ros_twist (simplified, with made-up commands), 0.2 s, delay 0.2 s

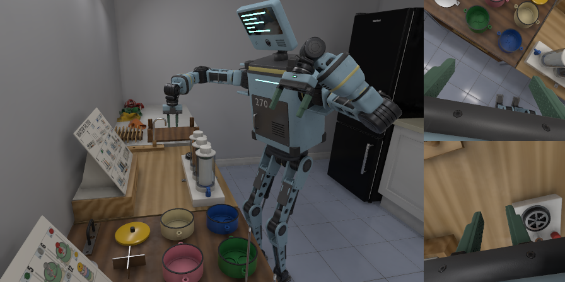R 445 -416 202, 1 0 -100, -93 37 -1, 33. L 396 391 454, 44 -1 -90, 0 -100 1, 110. Base. Camera 1079 1010 654, -51 -79 -33, -85 53 1

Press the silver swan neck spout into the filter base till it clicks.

right_twist: {linear: {x: 0.026, y: -0.083, z: 0.035}, angular: {x: 0.01, y: 0.00, z: -0.75}}
right_gripper: {position: 0.033}
left_twist: {linear: {x: 0.000, y: 0.000, z: 0.000}, angular: {x: 0.00, y: 0.00, z: 0.00}}
left_gripper: {position: 0.110}
cmd_vel: {linear: {x: 0.000, y: 0.000}, angular: {z: 0.00}}
